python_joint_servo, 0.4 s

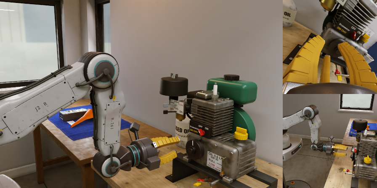R joints 2 57 127 -93 132, 624 -21 1012, 100 -4 0, -2 -67 74, 38. Torso joints 526. Camera 79 -602 1346, 57 80 -20, 81 -58 0
arm.servo_j([0.039, 0.989, 2.213, -1.628, 2.312])
arm.gripper.move(0.038)
torso.move(0.526)

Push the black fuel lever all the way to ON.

arm.servo_j([-0.095, 0.863, 2.263, -1.552, 2.342])
arm.gripper.move(0.000)
